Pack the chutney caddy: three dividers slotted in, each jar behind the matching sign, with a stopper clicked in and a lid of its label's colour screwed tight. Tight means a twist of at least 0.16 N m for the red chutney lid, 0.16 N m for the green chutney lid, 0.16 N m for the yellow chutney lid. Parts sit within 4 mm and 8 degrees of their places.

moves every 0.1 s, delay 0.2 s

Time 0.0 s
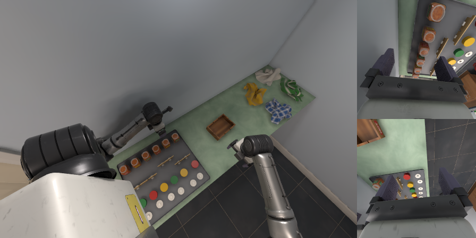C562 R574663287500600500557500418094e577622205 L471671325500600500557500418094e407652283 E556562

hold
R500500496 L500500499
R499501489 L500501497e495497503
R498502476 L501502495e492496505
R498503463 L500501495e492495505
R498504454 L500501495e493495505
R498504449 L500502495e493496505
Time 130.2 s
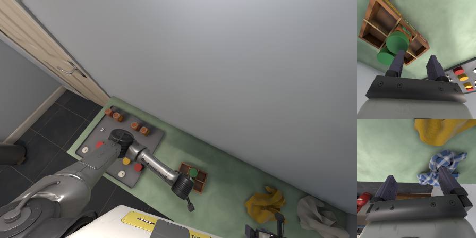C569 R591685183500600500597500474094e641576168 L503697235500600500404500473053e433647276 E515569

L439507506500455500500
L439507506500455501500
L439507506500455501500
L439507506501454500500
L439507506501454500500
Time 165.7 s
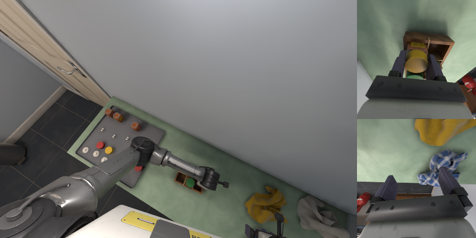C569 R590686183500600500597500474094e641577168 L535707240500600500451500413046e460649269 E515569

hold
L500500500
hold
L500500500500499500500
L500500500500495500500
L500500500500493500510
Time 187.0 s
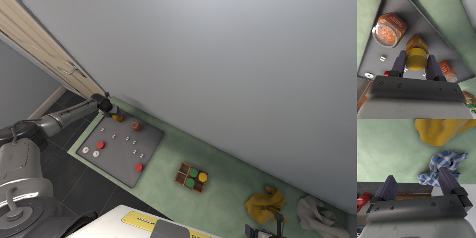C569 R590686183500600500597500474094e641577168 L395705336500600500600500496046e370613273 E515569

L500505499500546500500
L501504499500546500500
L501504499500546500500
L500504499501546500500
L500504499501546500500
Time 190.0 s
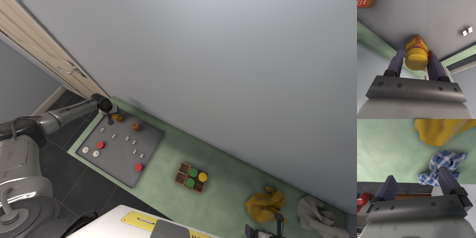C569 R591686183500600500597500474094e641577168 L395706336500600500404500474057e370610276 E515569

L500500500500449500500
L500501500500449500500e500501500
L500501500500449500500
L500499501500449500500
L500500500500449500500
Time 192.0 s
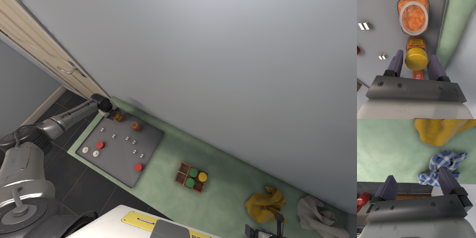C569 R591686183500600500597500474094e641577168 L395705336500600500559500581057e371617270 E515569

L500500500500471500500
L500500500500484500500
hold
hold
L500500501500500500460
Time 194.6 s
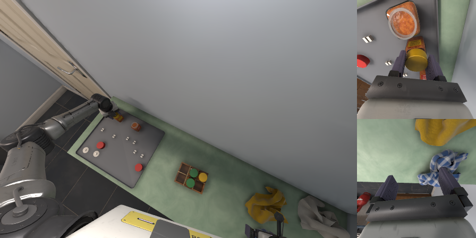C569 R590686183500600500597500474094e641577168 L395706337500600500585500552046e372618271 E515569

L502514497500545500500
L502514497500545500500
L502514497500545500500
L502513497500545500500
L501514497500545501500
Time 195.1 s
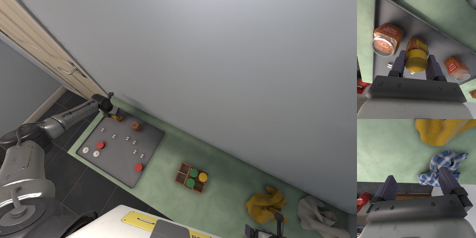C569 R590686184500600500597500474094e641577168 L395707337501600500594500465046e372616272 E515569

L501514497500545501500
L501514497500545501500
L501514497500544501500
L501514497500545501500
L501514497500545501500
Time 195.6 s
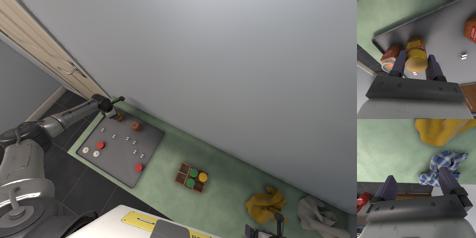C569 R590686184500600500597500474094e641577168 L395707337501600500545500411046e372615273 E515569

L501514497500545500500
L501514497500545500500
L501514497501545501500
L501513497501545500500
L501514497500545500500
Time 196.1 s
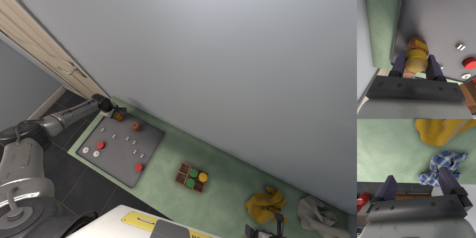C569 R590686184500600500597500474094e641577168 L395707337501600500465500406046e372614274 E515569

L502514497500545500500
L502514497500545500500
L502514497500543500500
L502514497500536500500
L502514495500527500500
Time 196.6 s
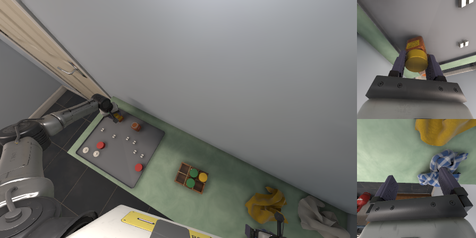C569 R590686184500600500597500474094e641577168 L395707337500600500407500462046e372613274 E515569

L503515494500517500500
L503515494499509500500
L503515494499505500500
hold
hold
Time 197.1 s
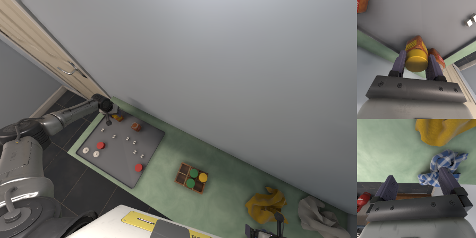C569 R590686184500600500597500474094e641577167 L394707337500600500400500495046e372613275 E515569

L501508497499501500510
L500502500499501500511
L500501500
L500501500
hold
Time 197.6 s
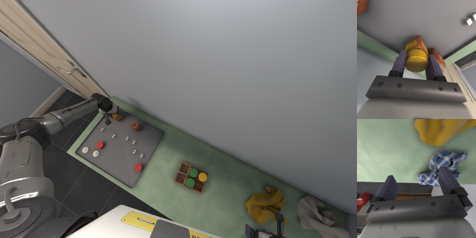C569 R591686183500600500597500474094e641577168 L394707338500600500400500496048e372613275 E515569

L500500500
L500500497500497500500
L501500494500493500500
L501500493500491500500
L502500494500491500500
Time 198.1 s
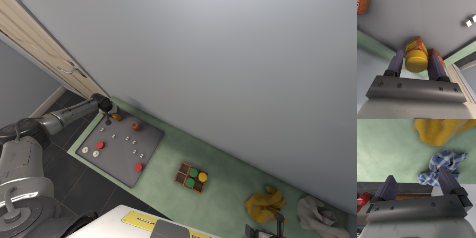C569 R591686183500600500597500474094e641577168 L394707337500600500400500493057e372613275 E515569

L501500496
L500501498500498500500
hold
L500500500500500500460
L500500500500500500460
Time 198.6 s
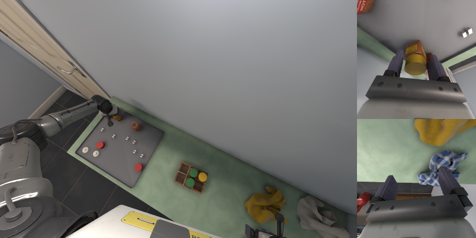C569 R591686183500600500597500474094e641577168 L395707335500600500401500483057e370612274 E515569

L500500500500500500460
hold
L500501500500500500460
L500501500500500500490
L500501500500500500490
L500501500500500500490
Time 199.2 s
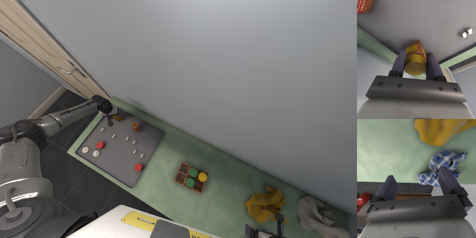C569 R591686183500600500597500474094e641577168 L395707335500600500401500483046e370612274 E515569

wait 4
L500493500
L500484500
L499468501
L500456500
L504455497
L512463491500499500500
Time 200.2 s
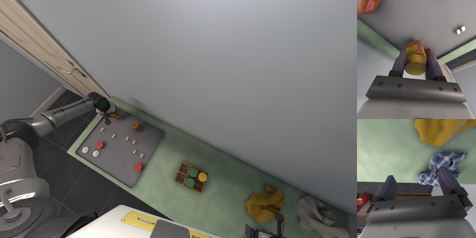C569 R591686183500600500597500474094e641577168 L395697334500600500401500483046e367608273 E515569

L526476480500498500500
L538488471500497500500
L546495463499497500500
L550497460499496500500
L552497459500496500500
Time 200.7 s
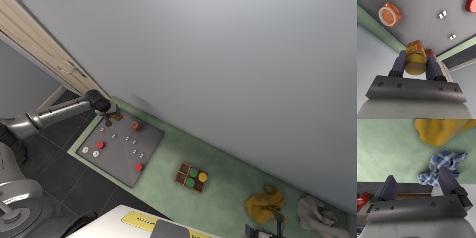C569 R591686183500600500597500474094e641577168 L407683324500600500402500480046e361599269 E515569

L552496459500496499500e509512506
L551496459500496499500
L551496460500496500500
L552496459499496500500
L552497459499496500500
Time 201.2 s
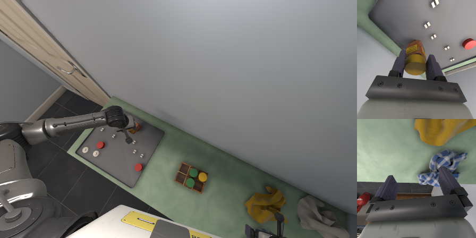C569 R590686183500600500597500474094e641577168 L438681300500600501404500472046e366608271 E515569

L551497459500496500500
L551496460500496500500
L551496460500496499500
L552496459500496499500
L552496459500496500500
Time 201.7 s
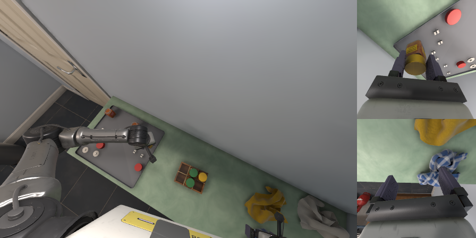C569 R591686183500600500597500474094e641577168 L463679280500600500406500465046e380623275 E515569

L551496459499496500500
L551496459499496500500
L551496459500496500500
L552496459500496499500e566516501
L552495459500496499500e570501514
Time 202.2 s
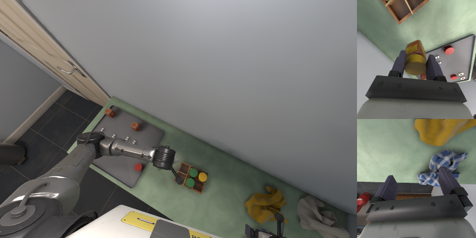C569 R590686183500600500597500474094e641577168 L491677257500600500409500458046e409644275 E515569

L551495461500496500500e575491518
L550496460499496500500e576485515
L548496461499496500500e573482509
L544497466500497500500e566481502
L533503475500497500500e545489494
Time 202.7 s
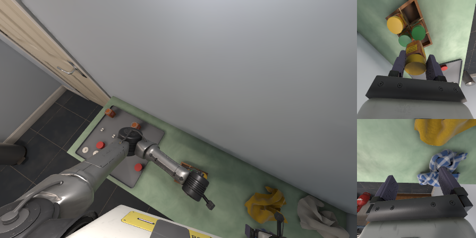C569 R591686183500600500597500474094e641577168 L519675235500600500413500451046e448645279 E515569

L521509483
L509512492
L502512498
L500509501
L500504500
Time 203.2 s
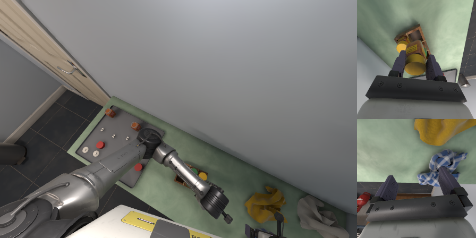C569 R591686183500600500597500474094e641577168 L532680225500600500415500448046e468641276 E515569

L500501500
hold
hold
hold
L501508500500499500500
L501517500
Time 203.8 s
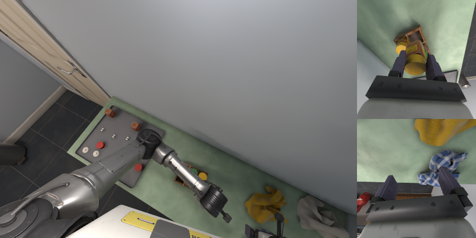C569 R591686183500600500597500474094e641577168 L532681225500600500415500448046e468642276 E515569

L500525500
L500529500
L500527500
L500520500
L500510500
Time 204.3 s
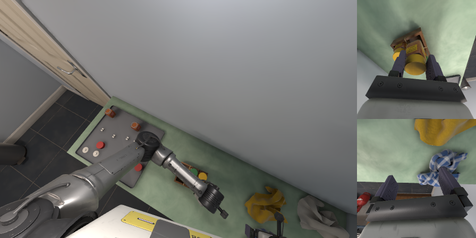C569 R591686183500600500597500474094e641577168 L532693225500600500415500447046e466644273 E515569

hold
hold
hold
L500501500
L500503500
L500504500
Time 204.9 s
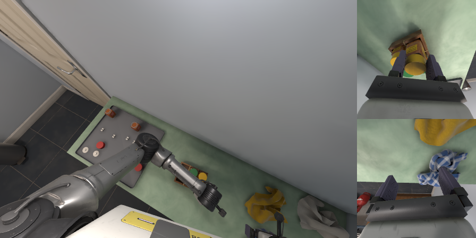C569 R591686183500600500597500474094e641577168 L532697225500600500415500447046e465645272 E515569

L500505500
L500505500
L500505500
L500505501
L500505501
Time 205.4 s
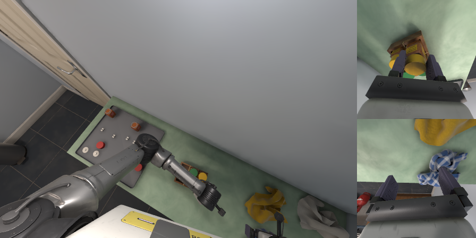C569 R591686183500600500597500474094e641577168 L532700225500600500415500447046e465646271 E515569

L500505500
L500505500
L500505500
L500505500
L500505500
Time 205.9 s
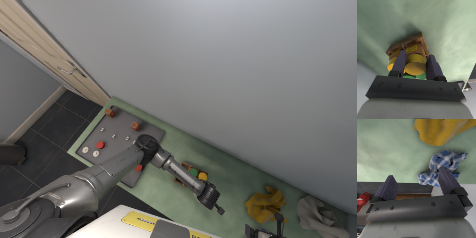C569 R591686183500600500597500474094e641577168 L532702225500600500415500447046e465646271 E515569

L500505500
L500505500
L500505499
L500504500
L500502500
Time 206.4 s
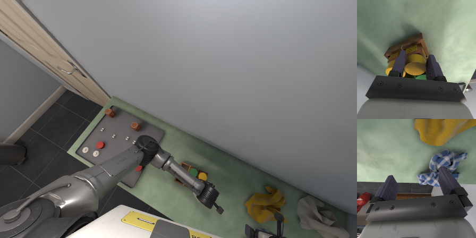C569 R591686183500600500597500474094e641577168 L532705225500600500415500447046e464647270 E515569

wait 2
L500502501
L500505501
L500507500500502500500
L499509500500506500500
L499510500500509500500
L499510500500510500500
L499510500499509500500
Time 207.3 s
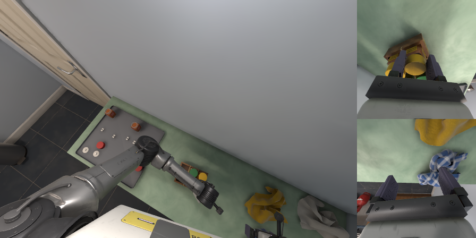C569 R591686183500600500597500474094e641577168 L532706225500600500413500451046e465647270 E515569

L499509500499507500500
L499509500499505500500
L499510500499504500500
L499510500500505500500
L499510500500505500500
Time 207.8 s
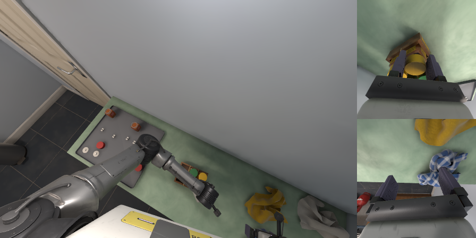C569 R591686183500600500597500474094e641577168 L531706225500600500408500460046e466646271 E515569

L499509500499505499500
L500509500499505499500
L500509500499504499500
L500510500499504500500
L501499500500500500500
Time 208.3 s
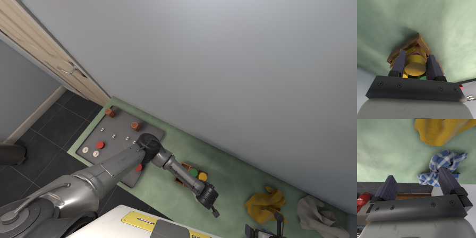C569 R590686183500600500597500474094e641577168 L531707225500600501406500466046e467645271 E515569

hold
hold
hold
hold
L501500499500496500500
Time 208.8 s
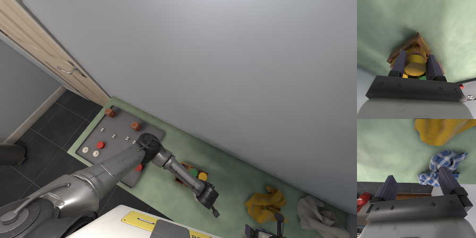C569 R591686183500600500597500474094e641577168 L531706225499600501406500466046e467645271 E515569

L501500500500493500510
L501500500500495500507
hold
hold
hold
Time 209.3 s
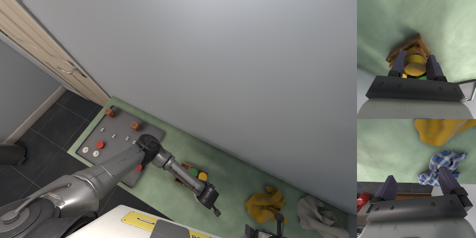C569 R591686183500600500597500474094e641577168 L532706224499600501408500460052e466646271 E515569

hold
L500493500
L499485500500500499500
L495480502500498499500
L488480504500496500500
L474487508500492500500
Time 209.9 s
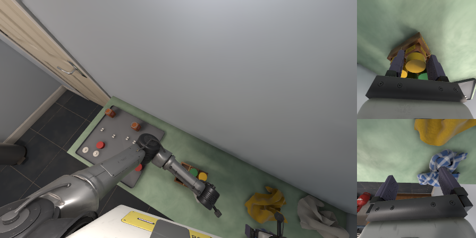C569 R591686183500600500597500474094e641577168 L532703224500600501408500460053e466645272 E515569

L460495512500487500500
L446500516500483501500
L439501518500481500477
L437502519500481500500
L436503519500480500500
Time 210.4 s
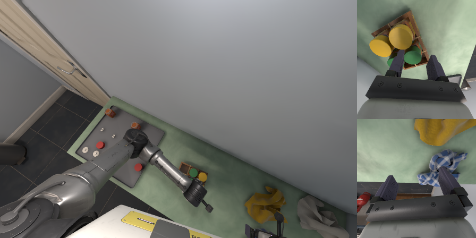C569 R591686183500600500597500474094e641577168 L515697230500600501418500443053e449646278 E515569

L437504519500480500500
L437504518500480500500e430481498
L437505518500480501500
L438505519500481501500
L438505519500481500500
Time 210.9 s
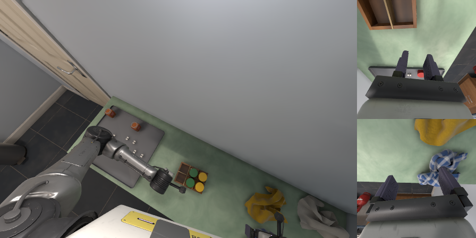C569 R591686183500600500597500474094e641577168 L480699240500600501444501417033e410640279 E515569

L437504519500480500500
L436504518500480500500
L437504519500480500500e450455481
L438505519500480500500e458455482
L438505519500480500500
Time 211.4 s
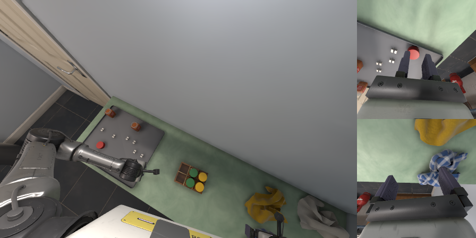C569 R591686183500600500597500474094e641577168 L443701251500600500482500402030e369616269 E515569

L437504518500481500500
L437504519500481500500
L438504519500480500500
L437505519500480500500
L437504519500480500500
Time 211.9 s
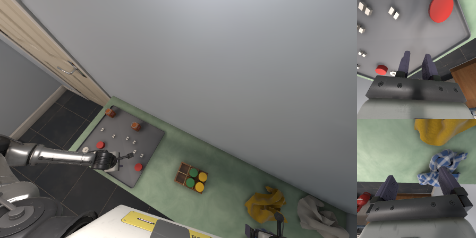C569 R591686183500600500597500474094e641577168 L412703261500600500515500401030e355598260 E515569

L438504518500481500500
L441504517500482501500
L447504516500483501500
L460508513500487500500
L474512509500492500500
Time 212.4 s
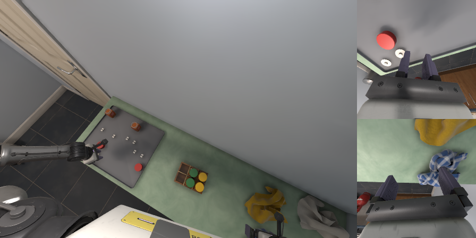C569 R591686183500600500597500474094e641577168 L378706270500600500550500413030e349585253 E515569

L488515503500496500500
L497514500
L500509500
L500504500
hold
